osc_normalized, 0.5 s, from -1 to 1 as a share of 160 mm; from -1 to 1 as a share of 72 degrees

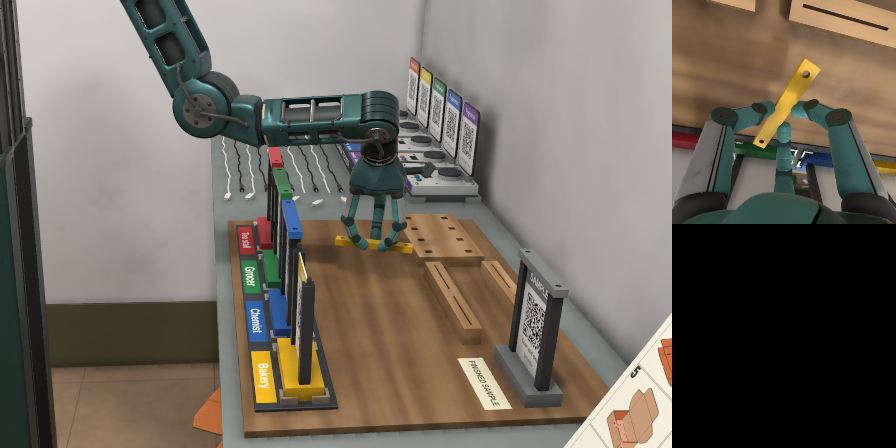R 503 -45 87, 0 0 -100, -33 -95 0, 22, tips 0 -21 153, 16 9 152, -16 9 152. Base. Camera 202 -1348 633, 16 92 -36, 99 -16 5

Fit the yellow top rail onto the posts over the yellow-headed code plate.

[-0.169, -0.612, 0.488, 0.000, 0.000, -0.374, 0.91, 0.000, 0.000, 0.000, 0.004, -0.007, 0.001, -0.004, -0.008, 0.001, 0.000, 0.000, 0.000]
